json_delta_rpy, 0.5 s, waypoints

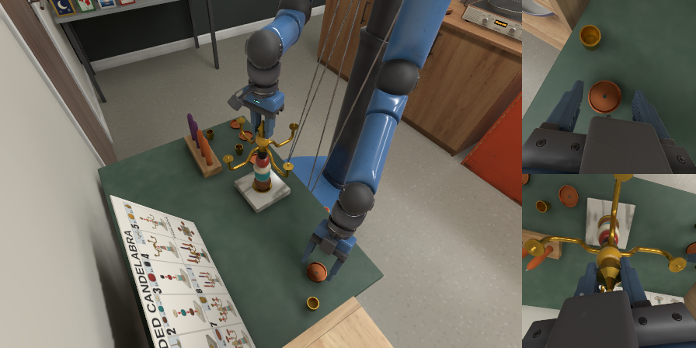R 483 153 1017, 0 0 -100, -39 92 0, 31. L 505 479 797, 44 16 -88, 34 -94 0, 68. Base. Camera 783 640 1519, -33 -55 -77, -86 51 0

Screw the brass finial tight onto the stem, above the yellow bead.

{"right": {"position": {"x": -1.4, "y": 1.5, "z": -0.4}, "rotation": {"roll": 0.0, "pitch": 0.0, "yaw": -56.9}, "grip": 0.22}, "left": {"position": {"x": -0.1, "y": 0.7, "z": -0.2}}}
